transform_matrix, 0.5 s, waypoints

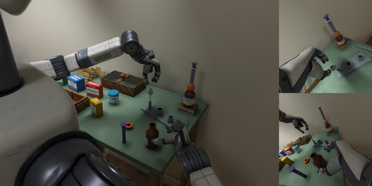R 485 -9 83, -4 89 -46, 100 5 0, 71, tips 15 4 125, 24 90 126, 6 90 125, -10 40 66, -21 39 60. L 657 210 164, 0 0 -100, -100 8 0, 29, tips 15 -25 124, 24 -69 126, 6 -68 125, -10 -40 66, -21 -39 60. Base. Camera -4 -378 608, 61 61 -50, 71 -70 1
right matrix: -0.019 0.999 -0.043 0.485 0.462 0.047 0.886 -0.009 0.887 -0.003 -0.463 0.083; gripper: 0.071; thumb: 0.015 0.004 0.125; index: 0.024 0.090 0.126; middle: 0.006 0.090 0.125; ring: -0.010 0.040 0.066; little: -0.021 0.039 0.060
left matrix: -0.079 -0.997 0.004 0.657 -0.997 0.079 0.000 0.210 0.000 -0.004 -1.000 0.164; gripper: 0.029; thumb: 0.015 -0.025 0.124; index: 0.024 -0.069 0.126; middle: 0.006 -0.068 0.125; ring: -0.010 -0.040 0.066; little: -0.021 -0.039 0.060
base: 0.000 0.000 0.000

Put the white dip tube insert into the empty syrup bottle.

right matrix: -0.019 0.999 -0.043 0.485 0.463 0.046 0.885 -0.009 0.886 -0.003 -0.463 0.083
left matrix: -0.088 -0.996 -0.002 0.656 -0.996 0.088 -0.006 0.211 0.006 0.001 -1.000 0.123; gripper: 0.018; thumb: 0.015 -0.030 0.124; index: 0.024 -0.063 0.126; middle: 0.006 -0.063 0.125; ring: -0.010 -0.041 0.066
